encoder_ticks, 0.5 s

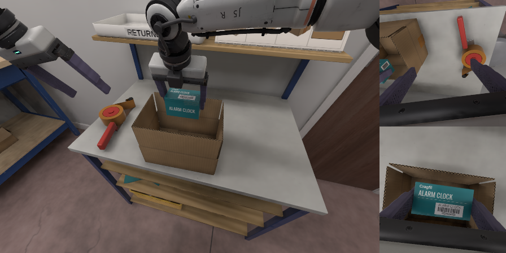R joints 118 -2 -109 73 -76 77 80, 540 41 1007, 32 -5 -94, -16 -99 0, 108. L joints 133 65 -120 94 -66 76 19, 517 331 1057, 30 -26 -92, 15 96 -22, 128. Torso joints 324. Base. Head 3 46. Camera 151 4 1295, 70 4 -72, 5 -100 0
3391,2030,804,2884,1182,2925,2963,108,3567,2782,680,3123,1297,2908,2269,128,324,0,0,2048,2081,2568

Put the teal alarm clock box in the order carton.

3299,2020,735,2926,1098,2826,3036,98,3567,2783,680,3123,1298,2908,2269,128,324,0,0,2048,2082,2568
